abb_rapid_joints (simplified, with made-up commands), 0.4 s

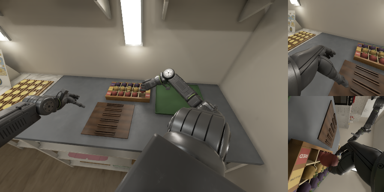R joints -16 51 34 84 108 -69 -133, 443 -528 978, 79 -10 -61, 15 99 4, 21, tips 13 15 104, 14 61 105, 6 37 53, -9 36 47, -18 35 43. L joints 91 -2 -111 57 97 -25 62, 615 -185 1032, -18 -58 -80, -97 22 7, 81, tips 13 10 103, 18 -89 104, 3 -90 105, -11 -90 102, -24 -88 86. Torso joints 799. Base. Head -54 45. Camera 102 -69 1472, 41 -57 -71, -81 -59 0
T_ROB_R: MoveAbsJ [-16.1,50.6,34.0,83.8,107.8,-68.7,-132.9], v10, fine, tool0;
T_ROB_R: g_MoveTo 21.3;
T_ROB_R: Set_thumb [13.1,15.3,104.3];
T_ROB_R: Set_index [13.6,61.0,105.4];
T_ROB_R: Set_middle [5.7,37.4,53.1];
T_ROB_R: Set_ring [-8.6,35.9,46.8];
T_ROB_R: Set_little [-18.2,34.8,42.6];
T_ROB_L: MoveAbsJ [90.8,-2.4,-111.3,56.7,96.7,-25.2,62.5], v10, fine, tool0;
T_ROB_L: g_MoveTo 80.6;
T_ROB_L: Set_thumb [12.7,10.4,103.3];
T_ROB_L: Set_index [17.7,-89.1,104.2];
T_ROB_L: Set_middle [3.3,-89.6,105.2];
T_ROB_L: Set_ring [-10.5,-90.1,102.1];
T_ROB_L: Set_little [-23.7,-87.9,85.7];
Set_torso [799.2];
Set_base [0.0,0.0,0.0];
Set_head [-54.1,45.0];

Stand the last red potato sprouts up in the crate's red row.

T_ROB_R: MoveAbsJ [-13.9,50.0,31.4,81.4,107.2,-69.2,-138.6], v40, fine, tool0;
T_ROB_R: g_MoveTo 6.4;
T_ROB_R: Set_thumb [14.1,31.3,101.3];
T_ROB_R: Set_index [14.6,44.0,101.4];
T_ROB_R: Set_middle [5.7,37.5,53.1];
T_ROB_R: Set_ring [-8.7,36.1,46.5];
T_ROB_R: Set_little [-17.7,34.0,43.4];
T_ROB_L: MoveAbsJ [90.8,-2.4,-111.3,56.8,96.7,-25.2,62.5], v10, fine, tool0;
